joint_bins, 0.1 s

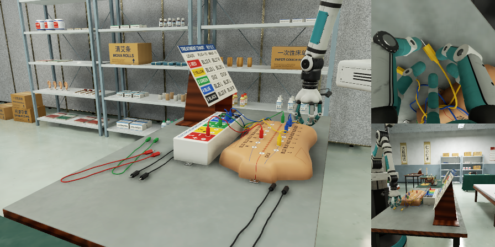R joints -7 41 123 -1 15 -113, 466 46 40, 1 -1 -100, -51 86 -1, 52, tips 0 -41 147, 19 -6 147, 18 25 147, -18 25 147, -20 -7 147. Torso joints 767. Base. Camera -565 947 395, 91 -31 -27, -32 -95 -1

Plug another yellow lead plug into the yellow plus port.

127 131 127 124 126 132 85 128 128 128 128 128 128 128 128 128 128 128 128 128 128 128 128 128 128 128
